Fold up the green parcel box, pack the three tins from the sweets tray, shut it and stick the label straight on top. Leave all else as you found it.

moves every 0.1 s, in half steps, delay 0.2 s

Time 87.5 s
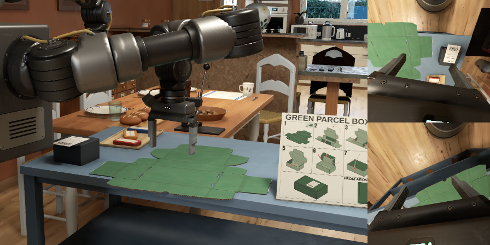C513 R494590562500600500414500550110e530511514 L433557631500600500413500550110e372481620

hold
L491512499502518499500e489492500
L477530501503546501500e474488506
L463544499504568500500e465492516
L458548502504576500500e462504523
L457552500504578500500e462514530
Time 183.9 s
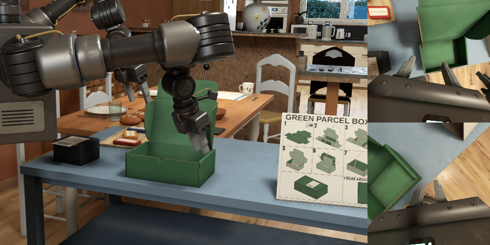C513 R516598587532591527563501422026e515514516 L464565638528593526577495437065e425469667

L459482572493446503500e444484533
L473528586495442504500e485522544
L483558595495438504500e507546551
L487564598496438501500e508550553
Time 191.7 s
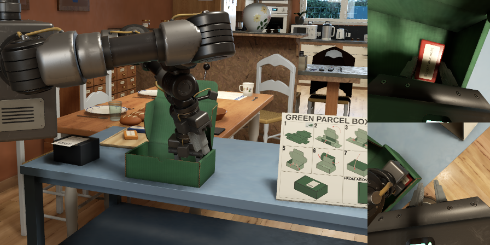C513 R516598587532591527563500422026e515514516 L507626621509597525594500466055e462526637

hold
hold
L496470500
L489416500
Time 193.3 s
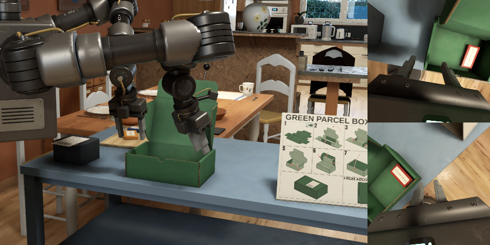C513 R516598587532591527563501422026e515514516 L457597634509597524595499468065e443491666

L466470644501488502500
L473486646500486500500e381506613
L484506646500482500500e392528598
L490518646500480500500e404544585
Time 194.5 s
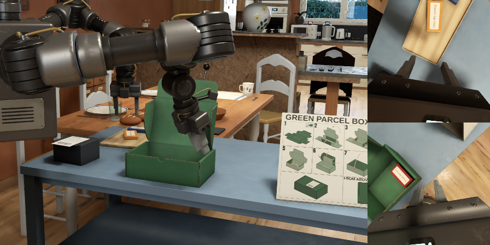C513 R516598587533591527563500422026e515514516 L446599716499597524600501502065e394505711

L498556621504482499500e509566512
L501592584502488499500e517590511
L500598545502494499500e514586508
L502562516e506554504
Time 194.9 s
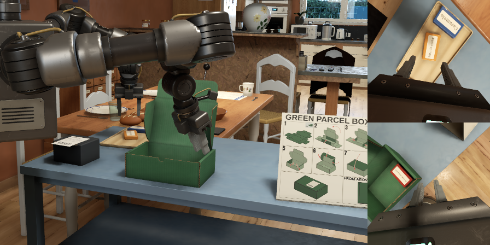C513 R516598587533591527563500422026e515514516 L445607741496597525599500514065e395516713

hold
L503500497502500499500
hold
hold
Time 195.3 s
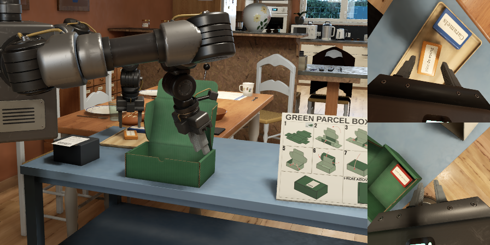C513 R516598587532591527563500422026e515514516 L445618744496597525599500516065e396523714

hold
hold
L503518501500498500500
L505538502
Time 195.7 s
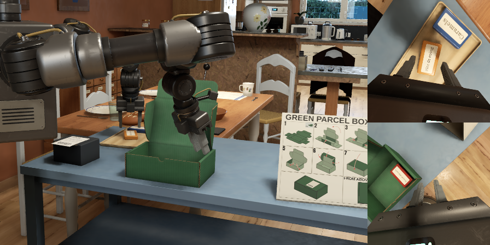C513 R516598587532591527563500422026e515514516 L446618744496597525599500516065e396523714

L505554502e513544499
L503552503e508542499
L498534501e500530500
hold
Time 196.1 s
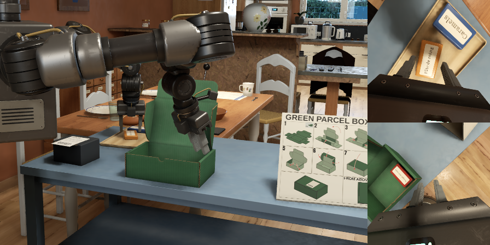C513 R516598587532591527563500422026e515514516 L447625745496597525599500516065e398530713

hold
L500498500500500500475
hold
hold
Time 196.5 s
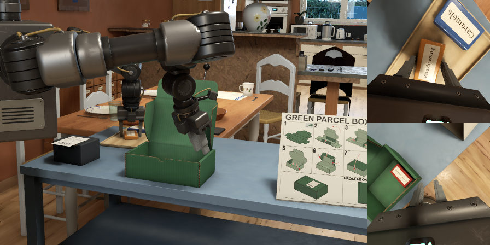C513 R516598587533591527563500422026e515514516 L446628745496597525599500517065e398531713

hold
hold
hold
L500448496
L499398487
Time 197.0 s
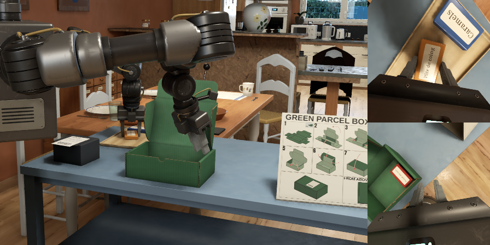C513 R516598587532591527563500422026e515514516 L446628745496597525599500517055e398531713

L500370457500504500500
L497386422500508500500e473428502
L496408392500512500500e479420495
L496424379500514500500e491418488
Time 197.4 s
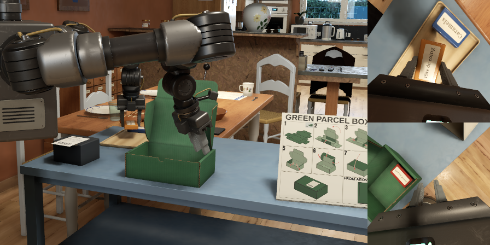C513 R516598587532591527563500422026e515514516 L446611740496597525599500515055e393520714

L494432369499516503500e504422483
L492434370499514503500e515424477
L493434367498514501500e524416469
L492434370498514501500e527418464
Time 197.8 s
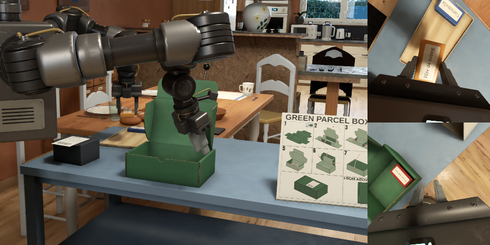C513 R516598587532591527563500422026e515514516 L446597718499596526600499506055e393506712

L494432369498516501500e536406449
L494434369499516503500e542410443
L493432367499514503500e543416440
L492432365498514501500e544424436
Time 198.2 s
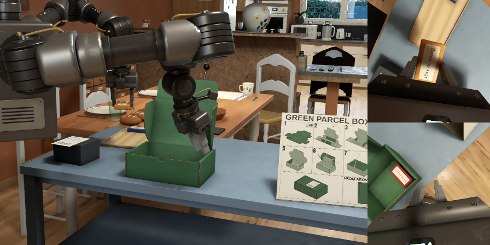C513 R516598587532591527563500422026e515514516 L444585694502597526600499496055e399489703

L493434367498514501500e541426430
L493434367498516501500e540422420
L492434370499516503500e535424413
L494436369498516501500e528424407
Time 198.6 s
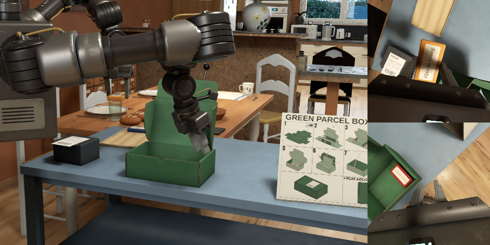C513 R516598587532591527563500422026e515514516 L443572669504597526599499487055e407475690

L497444366498516501500
L503462370498514501500
L519514394501512502500
L535570420501510502500
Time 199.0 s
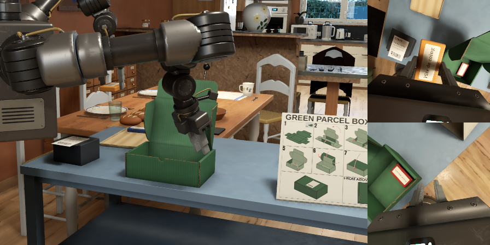C513 R516598587532591527563500422026e515514516 L442561645507597525597499477055e413462672

L547614445498510501500e625574440
L553630460497508499500e620594451
L553634466497508499500e611610454
L557628469499506498500e597614458
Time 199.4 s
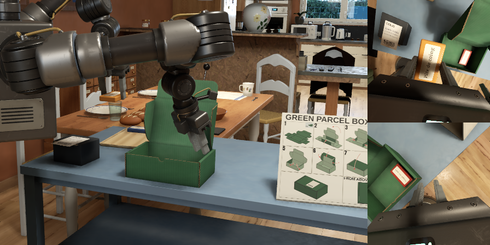C513 R516598587532591527563500422026e515514516 L449574630507597525596501471055e434473660

L575610473499506498500
L602588480
L626556492e539574485
L634536501501502497500
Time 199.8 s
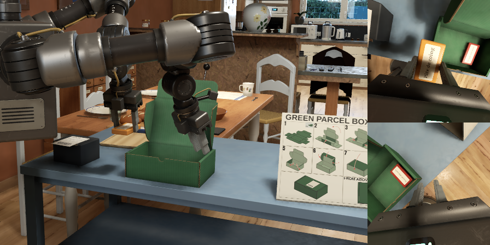C513 R516598587533591527563500422026e515514516 L461597625508597524594501467055e450492653

L627544511
L606570512
L572604513
L540622510
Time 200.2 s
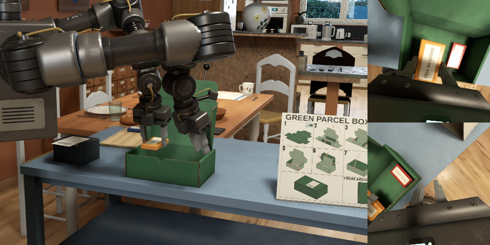C513 R516598587533591527563500422026e515514516 L484607625508597524594501466055e456505650

L514600508e515592500
L503562501e506564509
L498524501e501534508
Le500510504
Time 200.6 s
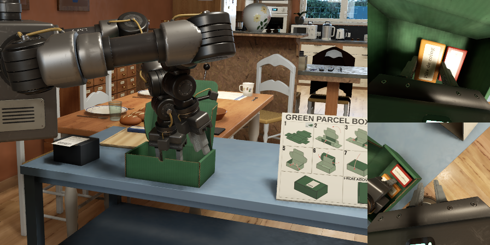C513 R516598587532591527563500422026e515514516 L492626627508597524594500466055e459522648

L500502500
hold
hold
L500502500500500500510
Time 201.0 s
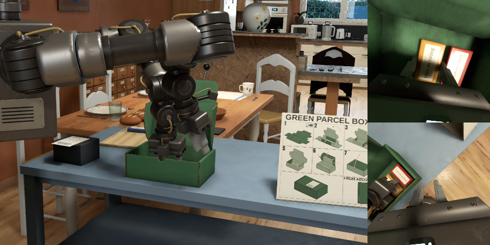C513 R516598587533591527563500422026e515514516 L492628627509597524594500466055e459523649

L500502500500500500507
hold
hold
L500470500
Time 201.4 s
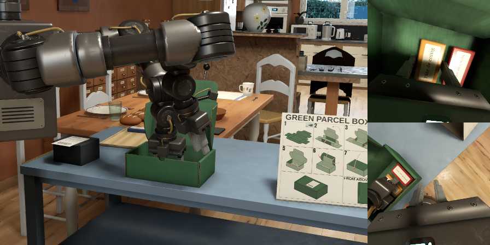C513 R516598587532591527563500422026e515514516 L492628627509597524594500466062e459523649

L497418499
L481378495500500500503
L452370487e473396519
L412398485e469408521
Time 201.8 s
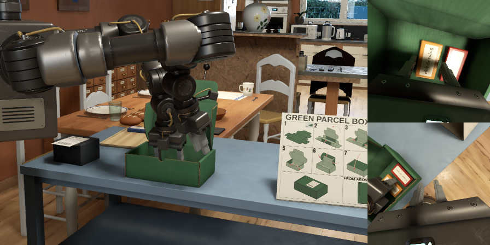C513 R516598587532591527563500422026e515514516 L491616626509597524594500466064e458514651

L380436489e470416512
L363472506501504502500e472438522
L364488532501510502500e471456535
L384496565500520504500e462480567
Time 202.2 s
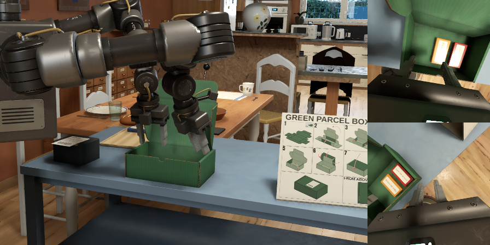C513 R516598587532591527563501422026e515514516 L472602624510596524594499465065e452498654

L418498597500530504500e446494598
L443502619500538504500e427502625
L458502628501542504500e408516643
L460502629501542504500e388528647
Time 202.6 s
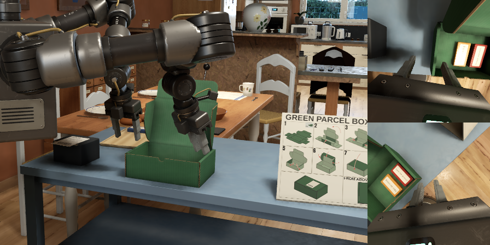C513 R516598587532591527563501422026e515514516 L455601640513597523586501449065e443495671

L462502627501542504500e370532641
L462502627501542504500
L462500627501542504500
L466500627503542503500
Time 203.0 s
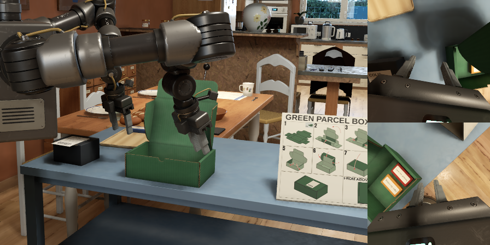C513 R516598587532591527563500422026e515514516 L448602664516597519569503428065e419501698

L469502628503542503500
L480502630503542501500
L495500631504540500500
L509500634504538500500e400544524
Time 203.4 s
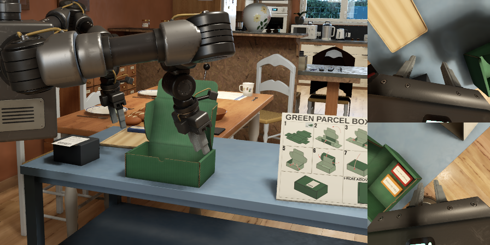C513 R516598587533591527563500422026e515514516 L442602689519597515547505412065e388509714

L518500635506538500500e432540514
L520502634506536500500
L522500633506536498500
L523500635506538498500
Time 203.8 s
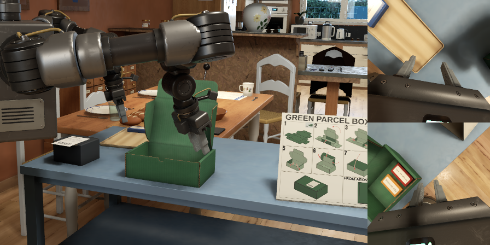C513 R516598587532591527563500422026e515514516 L444602714522597513524507403065e373516717

L525498636506538498500
L525500634506538500500
L525500634506536500500
L524502628506536500500
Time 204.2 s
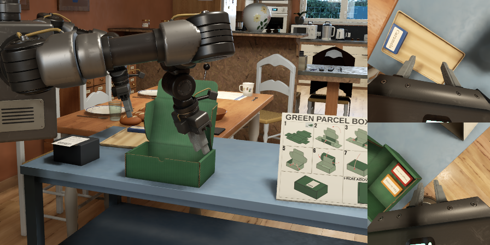C513 R516598587533591527563500422026e515514516 L448602740525596509501509400065e374518717

L524506622506534498500
L523520607506530498500
L518560579506522498500e594566482
L515590548504514500500e583584481
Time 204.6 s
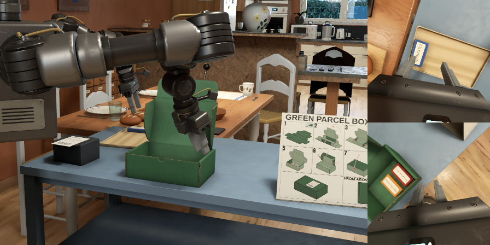C513 R516598587533591527563500422026e515514516 L452604763528596506479512403065e390521715

L507578519e545566484
L507536506e520528492
Le503506497
hold
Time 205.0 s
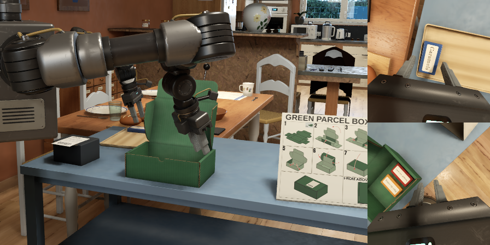C513 R516598587532591526563500422026e515514516 L453616770528596506473513405065e401532713

hold
hold
hold
L501520497
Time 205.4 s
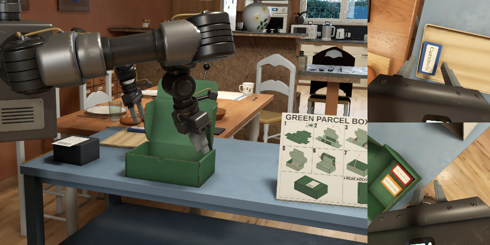C513 R516598587532591527563500422026e515514516 L454616770528596506473514405065e401532712

L501538497
L501552497
L502546499
L502530499
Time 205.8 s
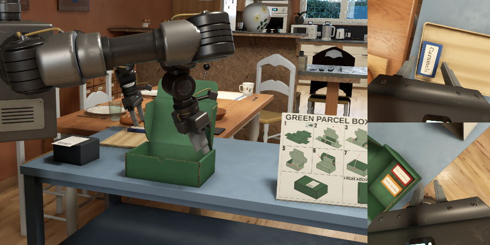C513 R516598587533591527563500422026e515514516 L454622769528596506473514405065e402536712

hold
hold
L499498498500502500475
hold
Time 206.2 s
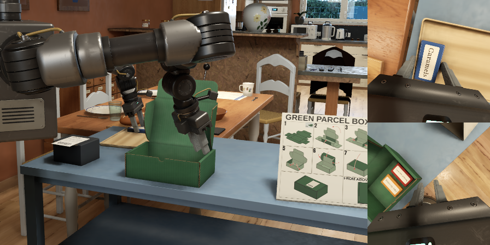C513 R516598587532591527563500422026e515514516 L454626769528596506473514405065e403539711

L500500500500500500500
hold
hold
hold
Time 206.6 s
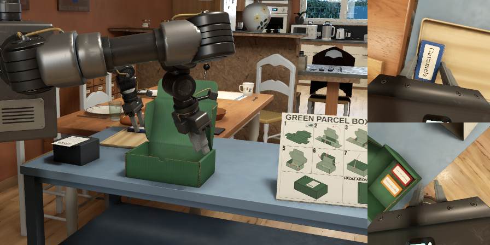C513 R516598587532591527563500422026e515514516 L454626769528596506473514405056e403539711

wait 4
L500498500
hold
hold
L500496500500500500510
L500496500500500500505
hold
hold
L500504500
L500508500
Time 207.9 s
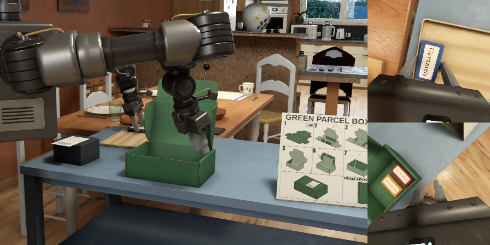C513 R516598587532591527563500422026e515514516 L454625769528596506473514405061e403539711

L500510500500500500479
hold
hold
hold
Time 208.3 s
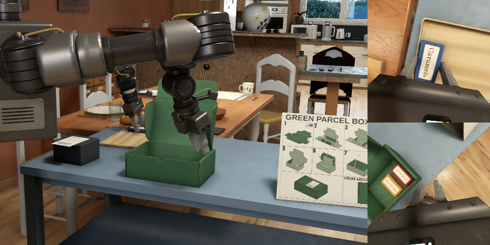C513 R516598587533591527563500422026e515514516 L454626769528596506473514405056e404540711

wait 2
L499450498
L500402489500498500500
L502374463499488498500
L501390425497480499500
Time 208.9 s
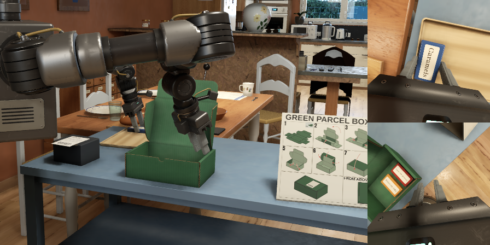C513 R516598587532591526563500422026e515514516 L454622769528596506473514405056e401533713

L503412398497472499500
L503432387496468500500
L505444382496464500500
L506446377496464500500
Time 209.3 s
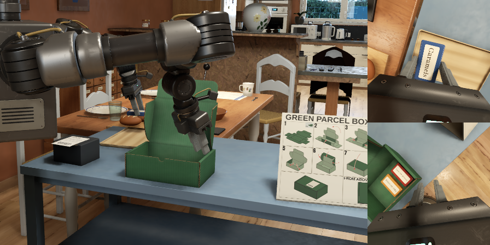C513 R516598587532591527563500422026e515514516 L455603755528596509487513402056e383521717

L505444376496464500500
L504444374496464500500
L505444376496464500500e516458492
L506448379496464500500e526436485
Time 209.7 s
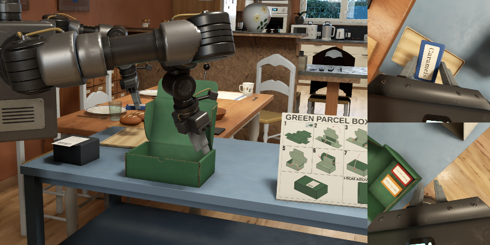C513 R516598587532591527563500422026e515514516 L455593733526596513510511401056e378517717

L506446377494464500500e539422478
L505448376494464500500e548416470
L504446374494464500500e557404458
L503446376496464500500e562404450
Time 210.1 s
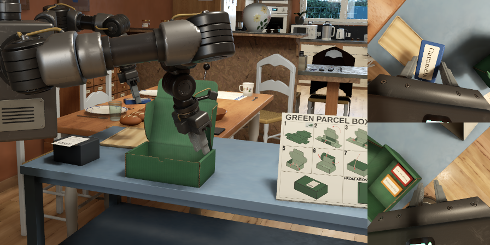C513 R516598587532591527563500422026e515514516 L456583710523596517533508406056e384504713

L504446378496464500500e565404440
L504448378496462500500e569412434
L504448378496462500500e568418428
L502446374494464500500e563410413
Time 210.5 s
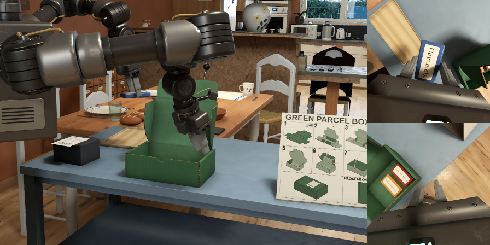C513 R516598587532591527563500422026e515514516 L457572688520596520554506416056e396486703

L502446374494464502500e560412406
L502448374496464501500e556422403
L504462374496462500500e562444405
L505484376496464500500e567462407
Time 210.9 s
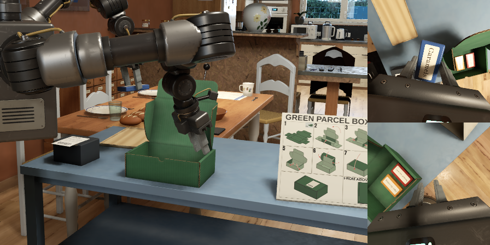C513 R516598587532591527563500422026e515514516 L458563665515597521572504431056e407471686

L504534391496468500500e585494420
L502584411497474499500e601530435
L502618428499478498500e613560443
L502626435499480498500e614576440
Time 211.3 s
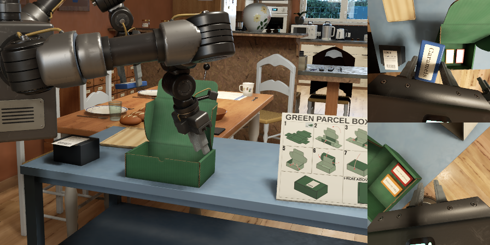C513 R516598587533591527563500422026e515514516 L458563643511597523586502448056e422468671

L502628439499482498500e611588437
L507624441499484498500e600594437
L535610458499486498500e579596454
L566596481499488498500e560598477
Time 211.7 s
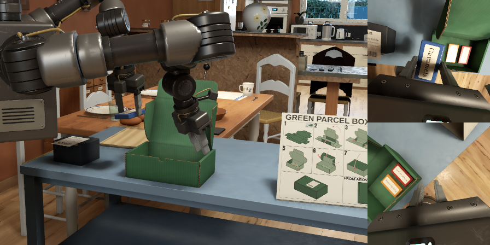C513 R516598587532591527563500422026e515514516 L459587631509597524592501460056e443484659

L586586511
L581586533
L554604535
L527618526
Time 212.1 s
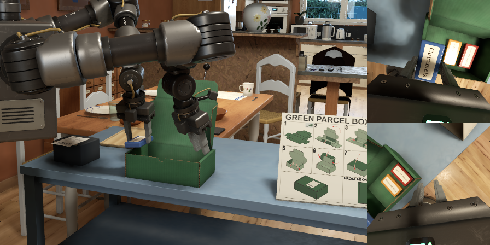C513 R516598587533591527563500422026e515514516 L471605628508597524594501466056e452502657

L506598510
L500560506
L499524503
Le500514504
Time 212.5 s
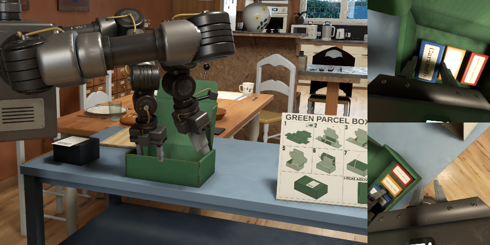C513 R516598587532591527563500422026e515514516 L476625632508597524594500466056e456517658

hold
hold
L498506501500500500510
L498506501500500500506
